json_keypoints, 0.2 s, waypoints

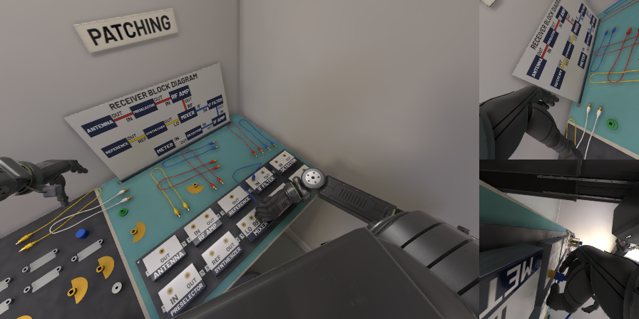R 323 -169 896, 55 61 -57, -71 70 7, 12, tips 15 22 91, 14 57 92, 5 36 62, -8 34 56, -18 32 50. L 500 290 1053, 5 17 -98, -97 26 0, 81, tips 13 10 103, 18 -89 104, 3 -90 105, -11 -90 102, -24 -88 86. Base. Head -22 51. Camera 122 -29 1453, 58 -23 -78, -37 -93 0
{"right": {"points": [257.4, -242.6, 964.1, 334.7, -180.6, 894.6, 312.0, -158.0, 896.9], "thumb": [14.5, 21.8, 90.9], "index": [14.2, 56.8, 91.8], "middle": [5.0, 36.2, 62.5], "ring": [-8.3, 33.8, 55.9], "little": [-17.7, 32.4, 50.2]}, "left": {"points": [494.8, 270.2, 1170.9, 451.6, 303.3, 1052.6, 548.8, 277.2, 1052.7], "thumb": [12.7, 10.3, 103.3], "index": [17.7, -89.0, 104.3], "middle": [3.4, -89.5, 105.2], "ring": [-10.5, -90.1, 102.1], "little": [-23.7, -87.9, 85.7]}, "base": [0.0, 0.0, 0.000], "head": [-0.377, 0.891]}

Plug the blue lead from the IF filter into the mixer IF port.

{"right": {"points": [248.3, -248.9, 979.6, 326.7, -188.6, 909.7, 303.3, -164.9, 911.8], "thumb": [14.6, 21.5, 90.8], "index": [14.1, 56.7, 91.8], "middle": [5.3, 37.2, 64.1], "ring": [-8.4, 34.0, 55.9], "little": [-17.4, 32.4, 50.2]}, "left": {"points": [495.5, 272.3, 1170.9, 452.4, 305.2, 1052.6, 549.5, 279.0, 1052.7]}, "base": [-0.3, -0.1, -0.001]}
